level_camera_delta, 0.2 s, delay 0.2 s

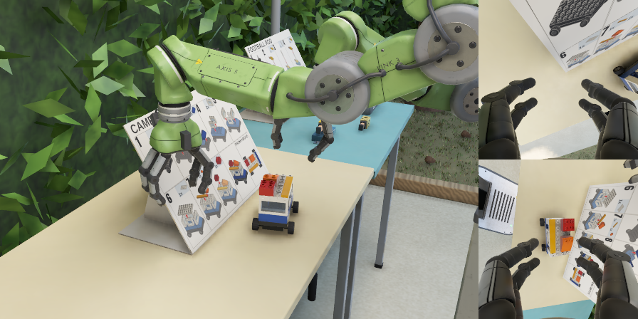R 125 432 1050, -32 95 0, -94 -31 17, 61, tips 19 -38 146, 18 40 147, -18 39 147, -18 -40 147. L -118 469 917, -1 100 1, 83 0 55, 71, tips 18 43 146, 18 -43 145, -18 -43 145, -18 43 145. Base. Camera 629, 0 40 92, 100 0 0

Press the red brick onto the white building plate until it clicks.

R461507481490500485485t500508500i500492500m500492500r500508500 L500500500t500500500i500500500m500500501r500500500 B500500500
